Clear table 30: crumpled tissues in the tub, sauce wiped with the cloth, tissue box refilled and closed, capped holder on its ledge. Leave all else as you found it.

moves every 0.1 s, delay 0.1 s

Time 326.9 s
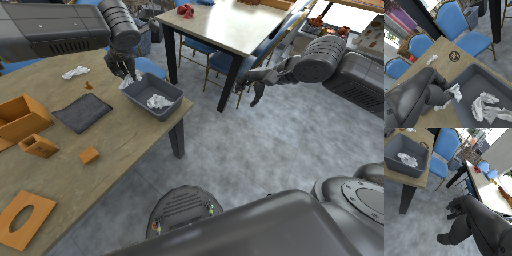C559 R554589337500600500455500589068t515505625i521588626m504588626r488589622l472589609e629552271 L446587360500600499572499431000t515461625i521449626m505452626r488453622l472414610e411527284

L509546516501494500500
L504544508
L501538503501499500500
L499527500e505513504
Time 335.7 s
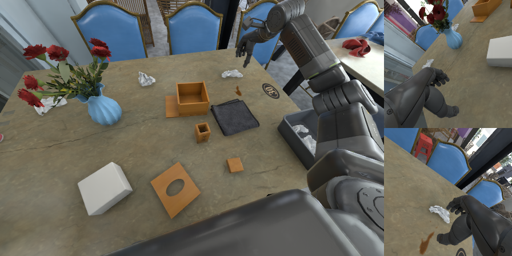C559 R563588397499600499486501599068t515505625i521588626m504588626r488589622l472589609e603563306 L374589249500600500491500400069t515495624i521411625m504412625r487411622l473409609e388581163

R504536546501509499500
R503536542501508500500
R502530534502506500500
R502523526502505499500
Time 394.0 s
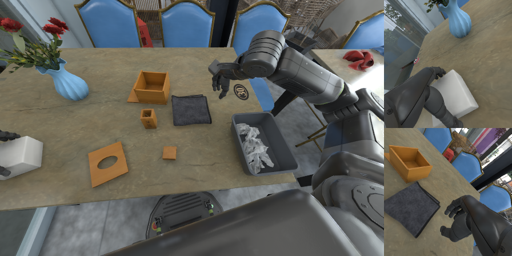C559 R530590343500600499473501596030t515524624i521569625m504569625r487569622l472571609e610565300 L352612288500600499542500409096t515521618i521385619m504385621r487385617l472389597e368555188

Lt500492503i500501500m500511502r500510502l500505504
Lt501495501i500502500m500498499r500502501
Lt500486503i500504501m500498499
Lt499479504i500509503m500501500r500501501
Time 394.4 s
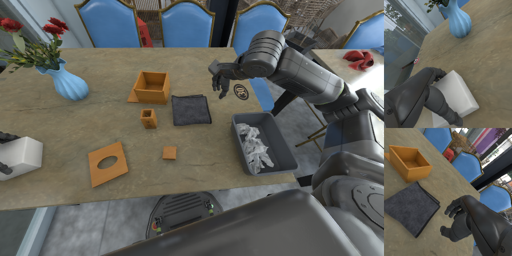C559 R530590343500600499473501596030t515524624i521569625m504569625r487569622l472571609e610565300 L352612288500600499542500409096t515516621i521392623m504395625r487396621l472399604e368555188

Li500510504m500504501r500504501
L500498500i500512504m500505501r501505501
L500498500
L500497500
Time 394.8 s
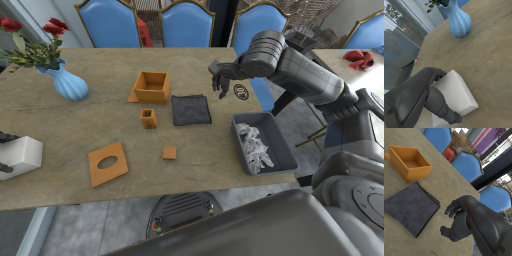C559 R530590343500600499473501596030t515524624i521569625m504569625r487569622l472571609e610565300 L352612288500600500542500409096t515511622i521392623m504394624r487394621l472399604e368555188

L501496500
L501496500
L501496500
L501495500
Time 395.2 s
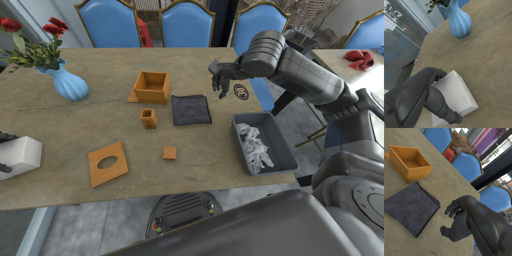C559 R530590343500600499473501596030t515524624i521569625m504569625r487569622l472571609e610565300 L352611288500600499543500409096t515512622i521393623m504394624r488395621l472399604e368555188

L501491500
L503482501
L506472504500501500500
L517467512500502500500
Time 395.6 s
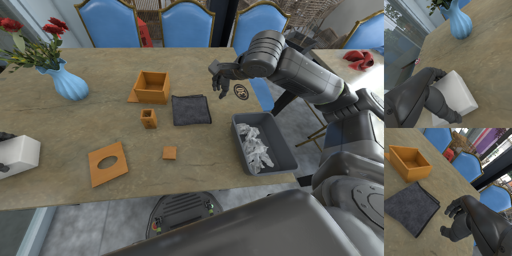C559 R530590343500600499473501596030t515524624i521569625m504569625r487569622l472571609e610565300 L352608288500600499543500409096t515511623i521393623m504394624r488395621l472399604e368555188

L528468523500504500500
L540474532500505500500
L546480537500506500500t499485502i499512503r500506501
L549484539500506500500e492479542
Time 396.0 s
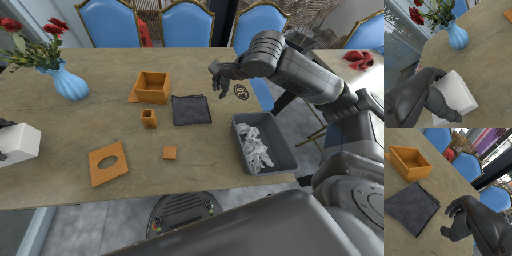C559 R530590343500600499473501596030t515524624i521569625m504569625r487569622l472571609e610565300 L361597296500600500539500408096t515511623i521392623m504394624r488394621l472399604e366551195

L549485539500506500500e495476546
R501499499e501497499 L550485539500506500500e498474549
Re500499501 L550486539500506500500e502476550
L549485539501506500500t497487502i500513504m501506501r501507502e506477552
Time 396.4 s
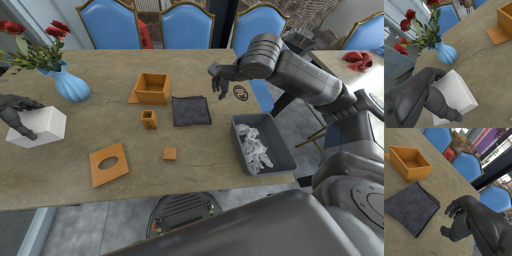C559 R529591344500600499473501596030t515524624i521569625m504569625r487569622l472571609e610565300 L379593311500600499531499405096t516510623i521391622m504393624r487394621l472399604e364544212

L548484539501506500500e509477550
L549484538501506500500
L549485538500506500500
L549485538500506500500
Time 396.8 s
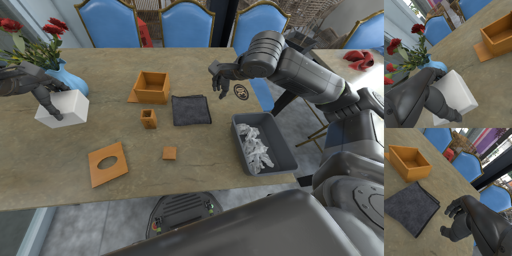C559 R530590343500600499473501596030t515524624i521569625m504569625r487569622l472571609e610564300 L398587325500600500524500403096t516511623i521392623m504393624r488394621l472399604e367534231

L548485539500506500500e524482550
L548485539501506500500
L548485539501506500500
L549484538501506500500t496486502m500505501r500506501
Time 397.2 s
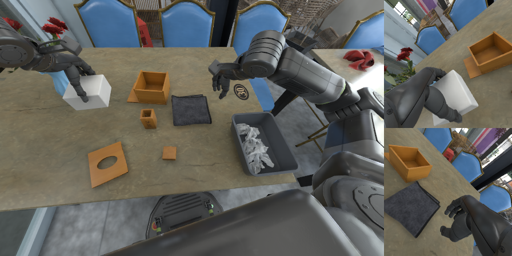C560 R530590343500600499473501596030t515524624i521569625m504569625r487569622l472571609e610564300 L416582340499600499516499401096t515511623i521392623m505393624r488394621l472399604e376527250

L548485537501506500500e536491544
L548487537500506500500e538493541
L548487539501506500500e543495542
L548491539501506500500e544500540
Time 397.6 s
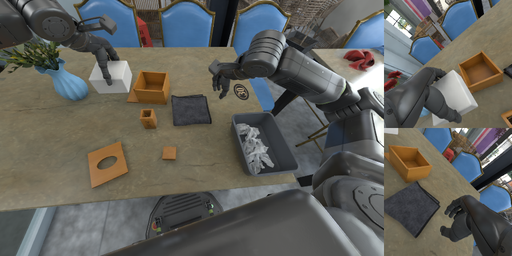C559 R530590343500600499473501596030t515524624i521569625m504569625r487569622l472571609e610564300 L435576354499600499508499400096t514511623i521392623m504393624r487394621l472399604e389524266

L548496538501507500500e547504538
L545506535501507500500e543511532
L538515531501507500500t499487502e539516528
L525523520501506499500e525517519
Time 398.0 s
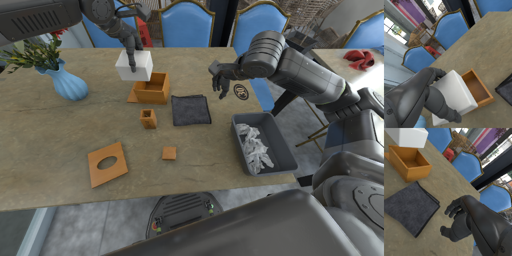C559 R530590343500600499473501596030t515524624i521569625m504569625r487569622l472571609e609564299 L454575369499600499499499400096t514511623i521392623m504393624r487394621l472399604e406525280

L511524509501505499500e510516510
L501517501
hold
hold
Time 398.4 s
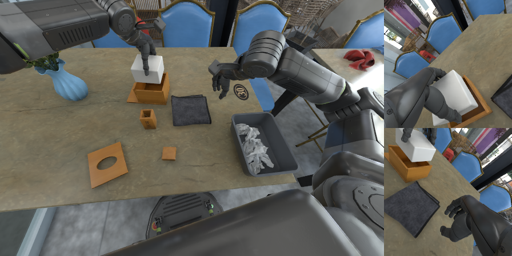C559 R529590343500600499473501596030t515524624i521569625m504569625r487569622l472571609e609564299 L460584374500600500492500400096t515511623i521392623m504393624r487394621l472399604e413531285

L500498499
hold
L499503498499500500500
L499510497498499499500
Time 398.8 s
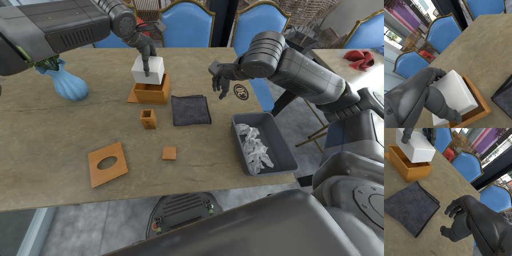C559 R530590343500600499473501596030t515524624i521569625m504569625r487569622l472571609e609564299 L461585375500600500492500400096t515511623i521392623m504393624r487394621l472399604e413531285

L499518497
L499522498499499499500
L499524498
L499524498
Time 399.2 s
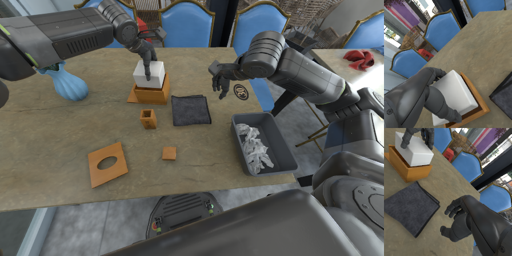C559 R530590343500600499473501596030t515524624i521569625m504569625r487569622l472571609e609564299 L461591374501600498493498400096t515511623i521392623m504393624r487394621l472399604e412535286

L499523498
L499520499t498488502r501507502
L499514499
hold
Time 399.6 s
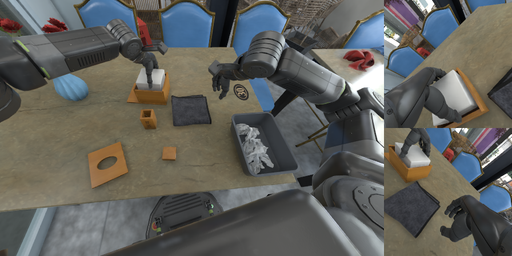C559 R530590343500600499473501596030t515524624i521569625m504569625r487569622l472571609e609564299 L460600374501600498493498400096t515511623i521392623m504393624r487394621l472399604e412539287

hold
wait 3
Lt499494501i500506502m500503500r500503501l500499500
Lt500499500i500501500m500500501r500500501
Lt500501500i500499500m500499500r500499500
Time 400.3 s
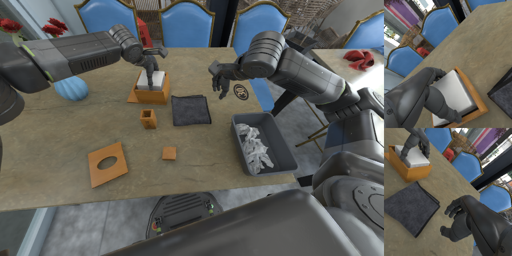C559 R530590343500600499473501596030t515524624i521569625m504569625r487569622l472571609e609564300 L460602374501600498493498400096t515512623i521392623m504394624r488394621l472399604e412540287

Lt499502500i500499499m500498499r500499500l500499499
L499499499t500501500i500499499m500498498r500498499l500498499
Lt500501500i500498498m500497498r500497498
Lt500507497i500492495m500491495r500492495l500491494
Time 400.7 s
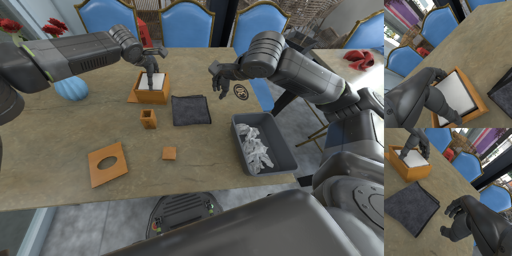C559 R530590343500600499473501596030t515524624i521569625m504569625r487569622l472571609e609564300 L460602374501600498493498400096t515515622i521390622m504392623r488392621l472397603e412540287

L500497499t500508495i500494496m500493496r500494496l501494496
L500489499t500506496i500497498m500496498e502493500
L500481499t500502498i500502501m500501501l499497497e502489499
L499472499e501487498
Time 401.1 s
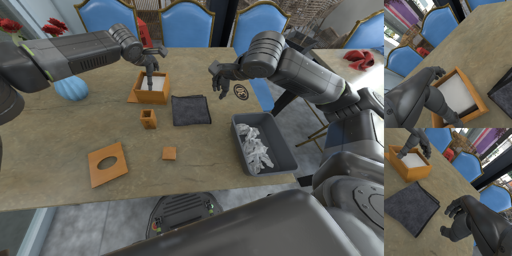C559 R530590343500600499473501596030t515524624i521569625m504569625r487569622l472571609e609564299 L460601374501600498493498400096t515522619i521384618m504384619r487386617l473391599e412540287

L499469498t500499500e501487498
L499470498l499497497e502488499
L500476499l500497498e502490498
L499485499
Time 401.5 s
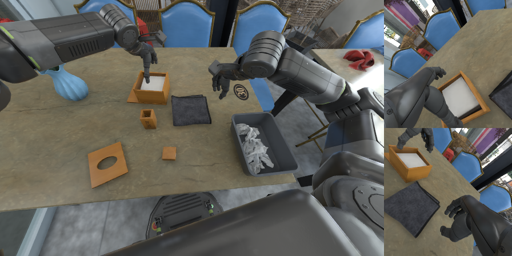C559 R530590343500600499473501596030t515524624i521569625m504569625r487569622l472571609e609564300 L460590374501600498493498400096t515521618i521386619m504386621r487385617l472391599e412534286

hold
hold
hold
hold
hold
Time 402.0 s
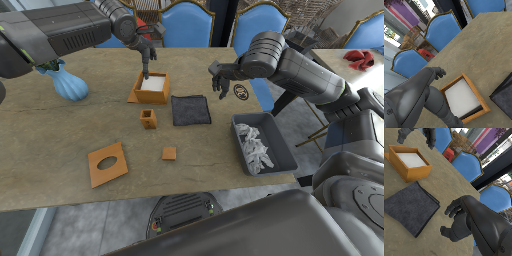C559 R529590343500600499473501596030t515524624i521569625m504569625r487569622l472571609e609564299 L460587374501600498493498400096t515521618i521386619m504386621r487385617l472388597e412533286

L499499498
hold
hold
L499499498
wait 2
L494501488500498500500t500496502i500500501m500502502r500502501l500508506
L489504476500496500500t500491505i500506504m500508505r500507505l500512508
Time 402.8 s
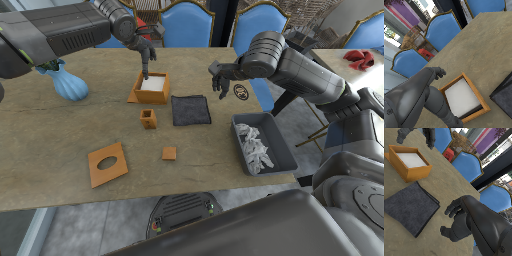C559 R530590343500600499473501596030t515524624i521569625m504569625r487569622l472571609e609564299 L460587374501600498494498400096t515521618i521386619m504386621r487385617l472389597e412533285

L481508462500494500500t500488506i500511506m500512505r500511505l500513508
L478510455500492500500t500488504i500513505m500513503r500511503e466490476
L475512449500491500500t500488502i500512503m500512501r500512501l500508503
L475513447500490500500t500488501i500509501m500511500r500512500l500510504
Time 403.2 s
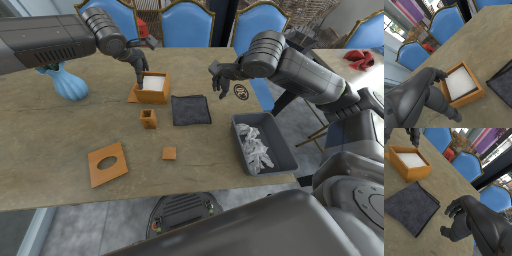C560 R530590342500600499473501596030t515524624i521569625m504569625r487569622l472571609e610564299 L453590360501600498502498400095t515508624i521398625m504399626r488397622l472403606e402530279

L474513445500490500500t500490500i500511500m500511500r500512500
L474513445500490500500i500511500m500510500r500511500
L473514444500490501500i500509500m500505500r500505500e470500467
L473514444500489501500t500498498i500504500m500504500r500503500e472500466
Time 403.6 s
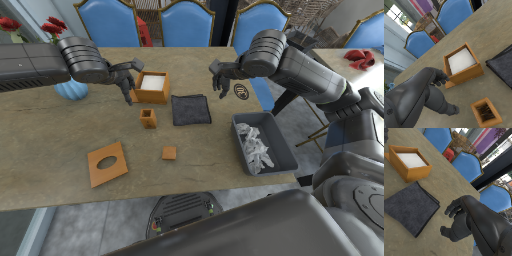C560 R530589342500600499473501596030t515524624i521569625m504569625r487569622l472571609e610564299 L443595339501600499515499401068t515496625i521412626m504412626r488412622l472412610e388529267

L473514444499489501500t500502500i500501500
L474514445499490500500t501493500i500505499m500504499
L474513446500490500500t500496500i500501500m500500499r500501500
L473514446500490500500t500492500i500502500m500501500
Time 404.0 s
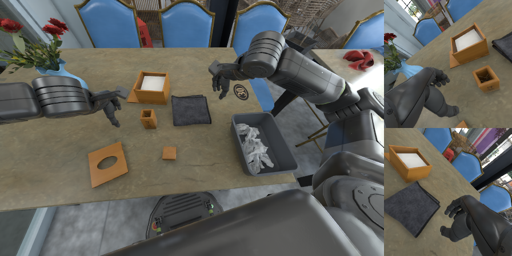C559 R530590343500600499473501596030t515524624i521569625m504569625r487569622l472571609e610564300 L433601319501600500529500404062t515493625i521417625m504416625r488413622l472412610e377531254

L475513448500490501500t500500499i500498500m500499500e479512460
L477512451499491501500t500501500e482512460
L482509459499493501500i500498500e486510465
L486507469499494500500e491511472
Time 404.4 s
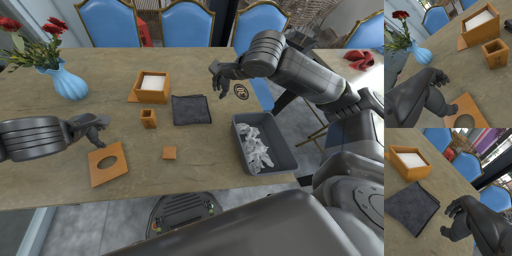C559 R530590343500600499473501596030t515524624i521569625m504569625r487569622l472571609e610564300 L424606300501600500541500409061t515491624i521415625m504415625r488414622l472412610e369536239

L492504482e495505484
hold
hold
hold
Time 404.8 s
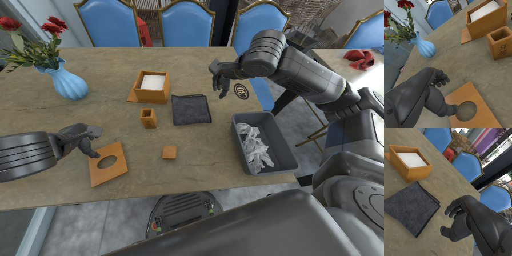C560 R530589343500600499473501596030t515524624i521569625m504569625r487569622l472571609e610564300 L421607294501600500544499410062t515492625i521415625m504415625r488414622l472412610e366538231

hold
hold
L500509499501500500500
L501519499501500501500
L501528499
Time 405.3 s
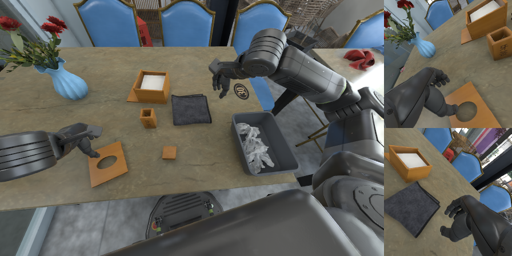C560 R530589343500600499473501596030t515524624i521569625m504569625r487569622l472571609e610564300 L421608294500600500544500410062t515492625i521415625m504415625r488414622l472412610e366538231

L501530500e501522510
L500528499
L500522499
L500513499
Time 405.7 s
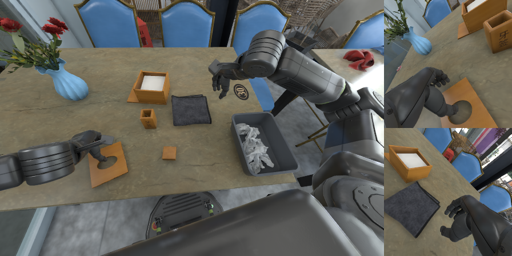C559 R530590343500600499473501596030t515524624i521569625m504569625r487569622l472571609e610564300 L421620294500600500544500410062t515492625i521415625m504415625r488414622l472412610e366546235

hold
hold
hold
Lt501497500i500503500m500503500r500503500
L500501499t501492500i500508500m500508500r500508500l500506500
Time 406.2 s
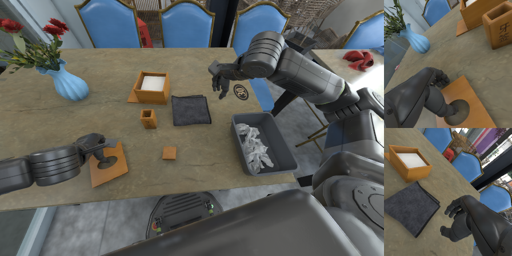C559 R530590343500600499473501596030t515524624i521569625m504569625r487569622l472571609e610564300 L421623295500600500544500410062t514492624i521415625m504415625r488414622l472412610e366548236

Lt501488500i500512500m500512500r500512500l500509500
Li500512500m500512500r500512500l500509499
Lt500489500i500511500m500504500r500505500l500508499
Lt500489500i500506500m500504500r500505500l500503500
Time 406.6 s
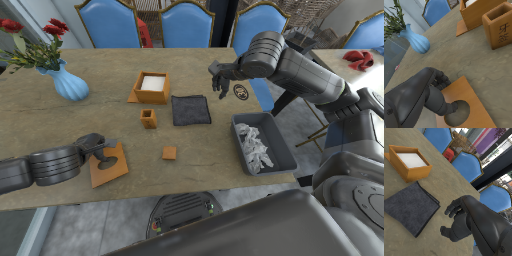C559 R530590343500600499473501596030t515524624i521569625m504569625r487569622l472571609e609564300 L421623295500600500544500410045t515486625i521426626m504427625r488427622l472422609e366548236

Lt501497500i500501500m500501500r500505500l500506500
Lt501487498i500506499m500504499l500505500
Lt502477495i500511497m500507498r500503499
Lt502473494i500512497r500504499
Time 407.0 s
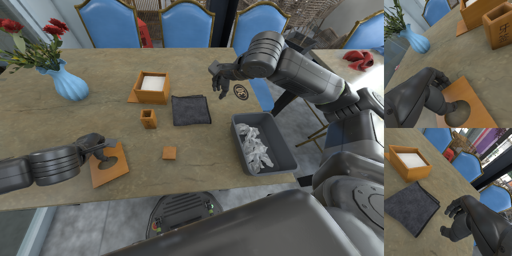C559 R530590343500600499473501596030t515524624i521569625m504569625r487569622l472571609e610564300 L421623295500600500544500410042t515485625i521428626m504428625r487429622l472429609e366548236

L500501498t502472493i500515496m500510497l500502500
L500500499m500510498l500504500
L500498499
L500495499
